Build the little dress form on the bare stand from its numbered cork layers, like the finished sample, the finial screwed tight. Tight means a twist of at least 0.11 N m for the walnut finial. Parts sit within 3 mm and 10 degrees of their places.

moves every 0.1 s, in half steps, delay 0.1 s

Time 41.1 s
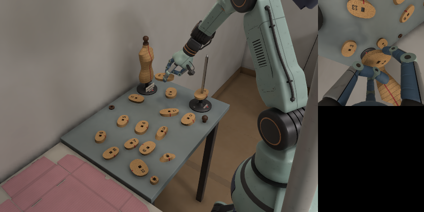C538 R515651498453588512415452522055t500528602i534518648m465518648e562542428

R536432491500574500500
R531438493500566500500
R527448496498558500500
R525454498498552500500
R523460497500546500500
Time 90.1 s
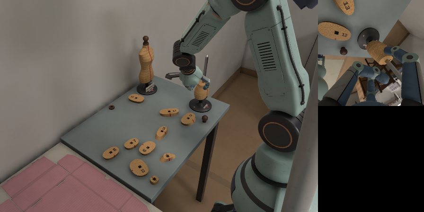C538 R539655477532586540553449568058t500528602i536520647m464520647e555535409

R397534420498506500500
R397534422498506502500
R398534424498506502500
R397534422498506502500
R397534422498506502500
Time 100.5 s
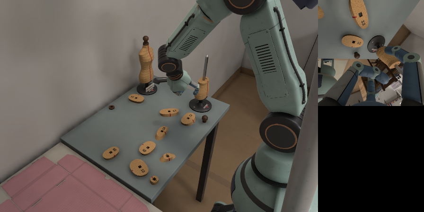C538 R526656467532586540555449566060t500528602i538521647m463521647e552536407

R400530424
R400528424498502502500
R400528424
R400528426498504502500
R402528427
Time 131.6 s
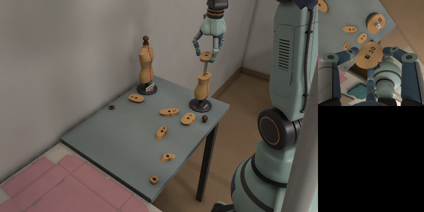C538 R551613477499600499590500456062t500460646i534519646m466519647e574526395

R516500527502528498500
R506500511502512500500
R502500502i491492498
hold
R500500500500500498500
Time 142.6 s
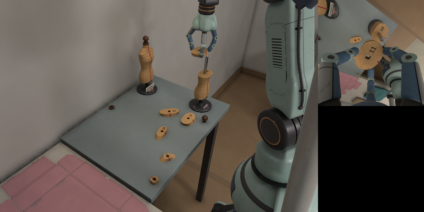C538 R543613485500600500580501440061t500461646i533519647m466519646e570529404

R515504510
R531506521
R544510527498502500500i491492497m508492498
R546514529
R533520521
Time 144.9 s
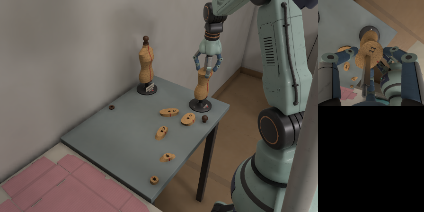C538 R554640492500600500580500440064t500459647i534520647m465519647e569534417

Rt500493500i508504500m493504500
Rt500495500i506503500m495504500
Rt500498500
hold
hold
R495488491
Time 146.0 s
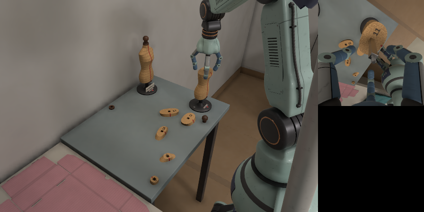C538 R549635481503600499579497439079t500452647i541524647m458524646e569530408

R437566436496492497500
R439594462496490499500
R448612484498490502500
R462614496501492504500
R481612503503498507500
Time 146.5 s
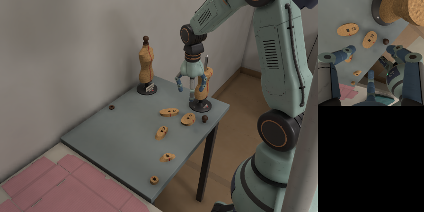C538 R533654466505600497583494444079t500452647i541524647m458524646e562533410

R497604510503502507500
R506576511503502507500
R509548509503502505500
R507520505504502503500
hold
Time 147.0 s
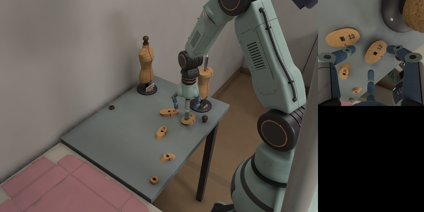C538 R532677467501600499583499444079t500452647i541524647m458524646e554543424

hold
hold
Rt500511500i510506500m490506500
Rt500517500i512507500m488507500
hold
hold
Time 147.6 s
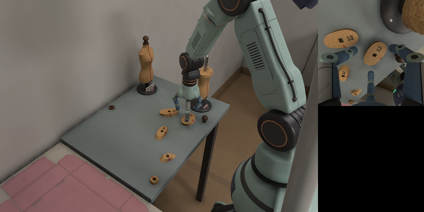C538 R532678468500600500583500444084t500461647i548528647m452528647e554543424

hold
hold
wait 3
R500516498
R499530496
R498534498
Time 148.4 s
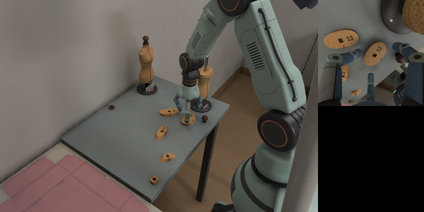C538 R532679467500600500583500444086t500469647i553530647m447530646e553543425

R500530500
R500518498
hold
R500500500
hold
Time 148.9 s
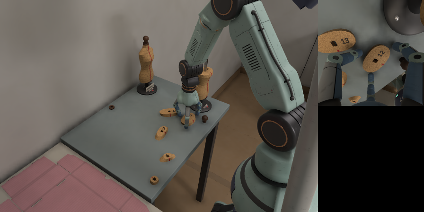C538 R532685467500600500583500444086t500469647i553530647m447530646e551547428

Rt500506501i492496501m509495501
Ri491495501
Rt500507500i491495500m509495500
Rt500507499i491495500m509495500
Ri491495500m509495500
Ri491496499m509496499
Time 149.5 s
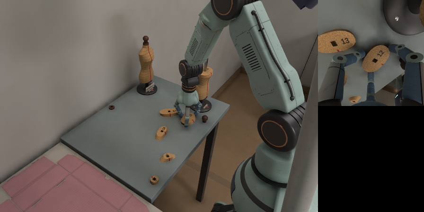C538 R532685467500600500583500444068t500477647i545526647m455525647e551547428

R500500500500502500500t500504499m509497499
Rt500507498i491497499
Rt500509498
Rt500510497
hold
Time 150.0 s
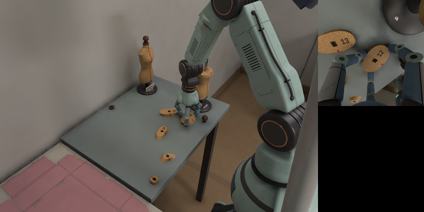C538 R532685467500600500582500443065t500480647i544525647m456525647e551547428

hold
R498490498
R497474495500498500500
R491446493498496500500
R490418488496496497500
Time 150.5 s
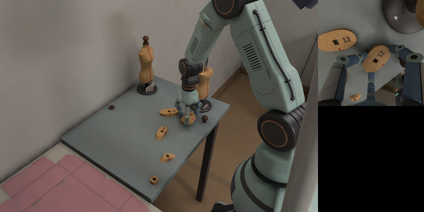C538 R532683467500600500583500444065t500482647i545527647m455526647e552545426

R501394490
R517378494499498496500
R535378499498502498500
R548382505498506500500
R556384515498508500500
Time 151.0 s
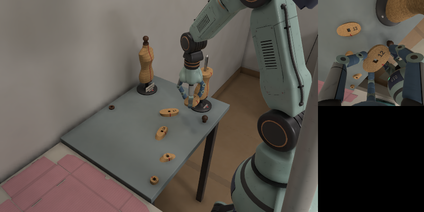C538 R534654465502600499583498445065t500482647i545527647m455526647e563532409

R561384525500508498500
R561392538500506498500
R559396549500506500500
R549410562
R538424570500500500500
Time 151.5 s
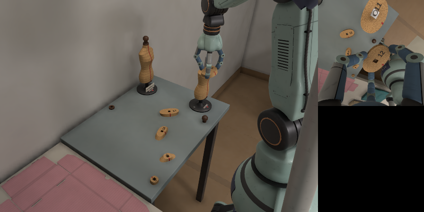C538 R550623473501600499580499440065t500482647i545527647m455527647e573527396

R521454564
R505482547502498500500
R498496524
R499498508
hold
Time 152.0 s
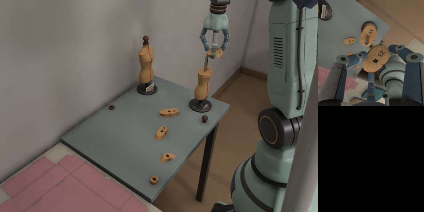C538 R554612487500600500580500440065t500482647i545527647m455527647e572528404

hold
R492504513
R484508526
R478516537500498500500
R478520539
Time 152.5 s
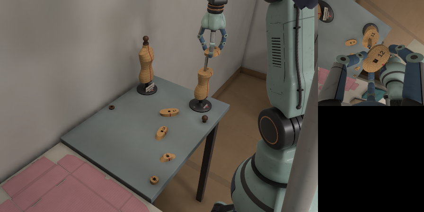C538 R552613490500600500580500440065t500482647i545527647m455527647e572529407

R486522526500498500500
R495524509
R500524502
R500528500
R500536500
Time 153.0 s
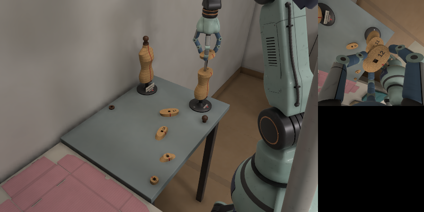C538 R549620495500600500581500441065t500482647i545527647m455527647e569532414

R500546500
R500560500
R500566502
R500550502
R500530500
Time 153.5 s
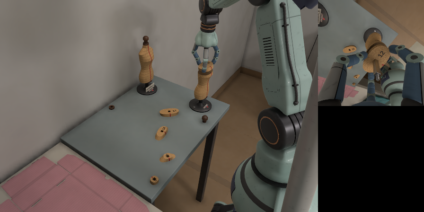C538 R549634495500600500581500441065t500483647i544527647m455527647e568534418

R500514500
hold
hold
Rt500495499i508504500m492504500
Ri509505499m491505499
hold
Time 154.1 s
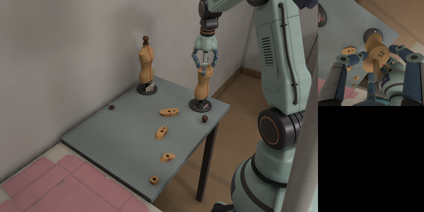C538 R549637495500600500581500441067t500482646i545528647m454527647e568535419

Rt500493500i508505499m492505499
Rt500495501i505502500m496502500
hold
hold
hold
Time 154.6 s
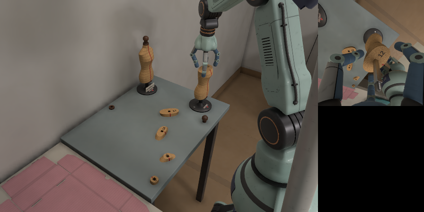C538 R549637495500600500581500441089t500473647i556533646m444533646e568535419

Ri500499500
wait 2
R496492501498490500500
R490484500498478498500
R480472499499460496500
R470462497499442496500
R458464494499428496500
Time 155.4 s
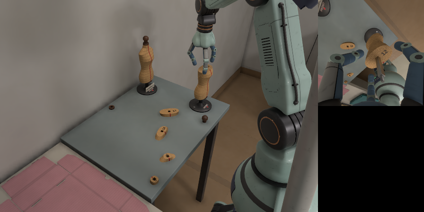C538 R546632495502600499592498461089t500473647i556533646m444533646e567535418

R451470491499418496500
R449480488499416496500
R449490488500416498500
R449498486500416498500
R451502487500416498500
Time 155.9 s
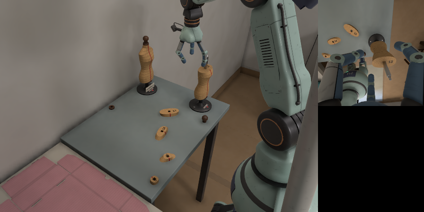C538 R533626492505600502593494537089t500473647i556533646m444533646e564535416

R457508487500416500500
R463514488500418502500
R467518489500416502500
R471522490500416500500
R475526492500416500500
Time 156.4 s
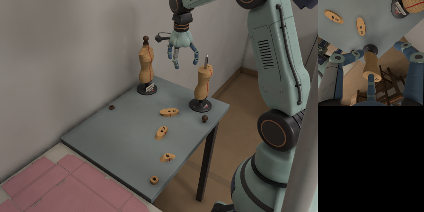C538 R522630489502600505538494592089t500473647i556533646m444533646e561535414

R477528492498416500500
R481530493498416500500
R483532493498416500500
R485534494498416500500
R485538494498416500500
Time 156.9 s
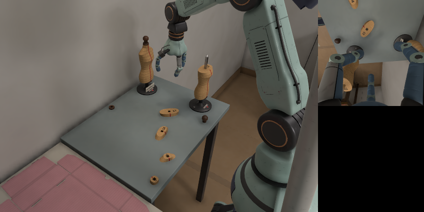C538 R516638487499600504459496591089t500473647i556533646m444533646e558537416

R485538494498416500500
R487540494498416500500
R489542492500416498500
R489540492500416498500
R491540495500416498500
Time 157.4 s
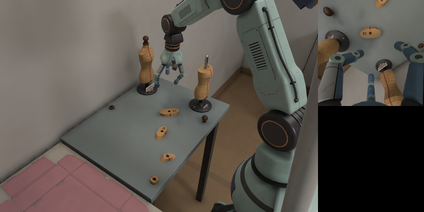C538 R513649485498600501406498534089t500473647i556533646m444533646e554540420

R490542497500414498500
R491544495500414498500
R491542493500416498500
R495540493500416498500
R497540495502416498500
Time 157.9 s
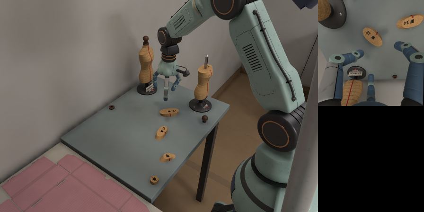C538 R510661483500600499410499455089t500473647i556533646m444533646e550545425

R499540496502416500500
R501540496500416500500
R503540496500414498500
R507538497502418500500
R510536498502422500500
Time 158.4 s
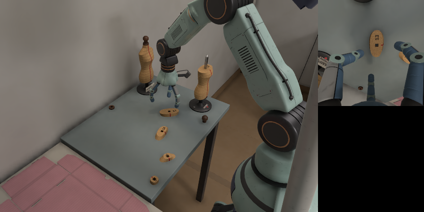C538 R511672482501600500470500405089t500473647i556533646m444533646e546549428

R512532498500432500500
R510522500500452500500
R506514501500470500500
hold
R502500500
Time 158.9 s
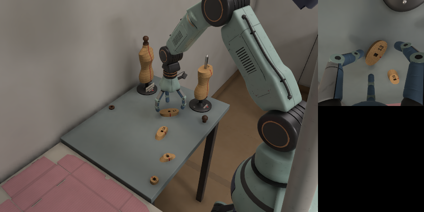C538 R513678482500600500517500401089t500473647i556533646m444533646e545552431

R502500500500500500500
hold
R500502500
R498514498
R499528496
R500532498
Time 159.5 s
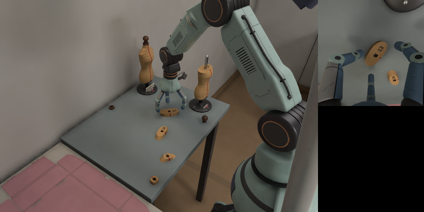C538 R513679481500600500517500401089t500473647i556533646m444533646e545553431

R500530500
R500518500
hold
hold
hold
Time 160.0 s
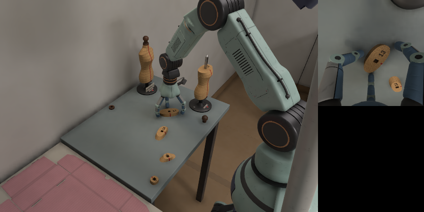C538 R513685481500600500517500401089t500473647i556533646m444533646e543556434

Rt500504502i491495501m508495501
hold
Rt500505501i491495501m508495501
Rt500508499i491495500m508495500
Rt500509498i492495500m509495500
Ri493496500
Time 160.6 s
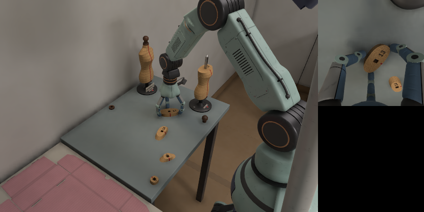C538 R513685481500600500517500401070t500479648i547527647m453527647e543556434

Rt500507498i493496499m508495499
Rt500510497i492495499m508495499
hold
Rt500511496i492495499m508494499
Rt500512494i492494499
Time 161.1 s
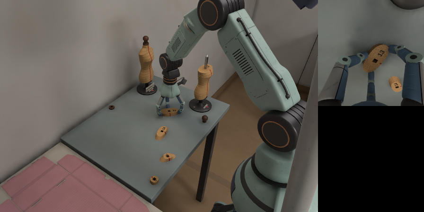C538 R513685481500600500517500401063t500484648i544526647m456527647e543556434

Rt500513493m507493499
hold
R500492500500504500500
R498484498500510500500
R494476497502526500500
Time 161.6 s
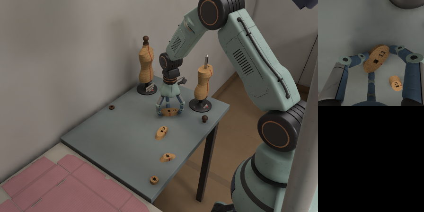C538 R513684481500600500515500401062t500487646i543528647m455527647e543555433

R493470495502546500500
R495460493502566500500
R497454493500578500500
R499450494500584500500
R503448496500586500500
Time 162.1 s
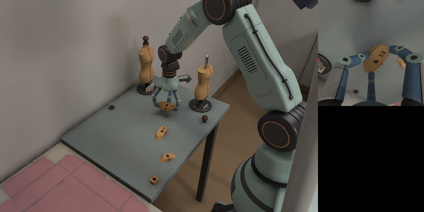C538 R512674480501600501460501408062t500487646i543528647m455528647e546550428

R509448497500586500500
R512448498500588500500
R514450498498588500500
R514450498498586502500
R516450498500586502500
